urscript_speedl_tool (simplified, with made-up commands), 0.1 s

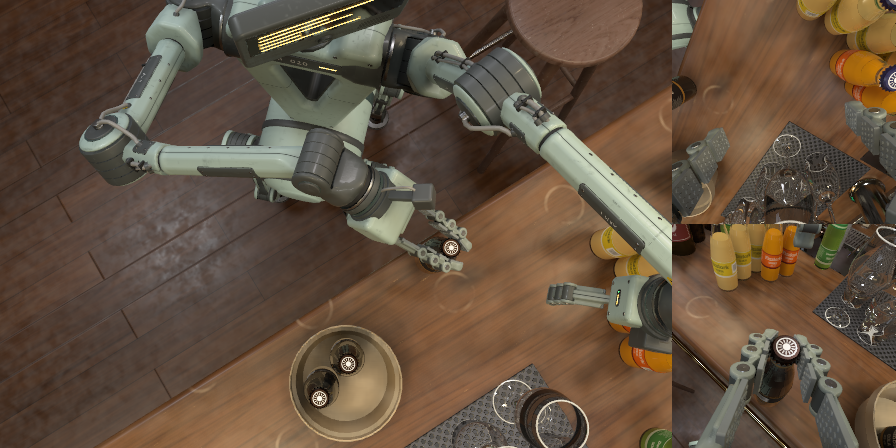R 158 787 79, 74 56 -36, -44 0 -90, 25. L 342 758 2, 0 100 0, 97 0 -23, 116. Camera 953, 0 99 15, 100 0 0

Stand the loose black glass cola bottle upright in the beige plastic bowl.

right: speedl(in_tool([0.141, 0.097, -0.080, -0.33, 0.03, 0.23]), a=5)
right: rq_move(255)
left: speedl(in_tool([0.000, 0.000, 0.000, 0.00, 0.00, 0.00]), a=5)
left: rq_move(0)
